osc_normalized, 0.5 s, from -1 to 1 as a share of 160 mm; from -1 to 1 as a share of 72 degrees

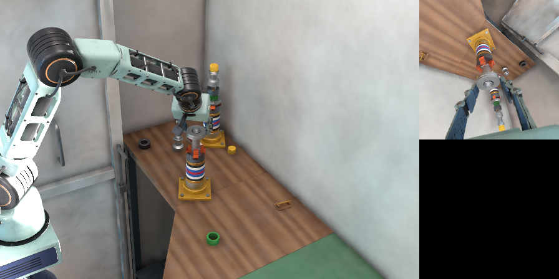R 578 57 246, 37 43 -82, -77 64 -1, 59. Base. Camera -78 -1026 1092, 45 69 -57, 85 -52 4

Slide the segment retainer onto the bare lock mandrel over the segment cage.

[0.002, 0.003, -0.261, 0.000, 0.000, 0.000, 0.32, 0.000, 0.000, 0.000]
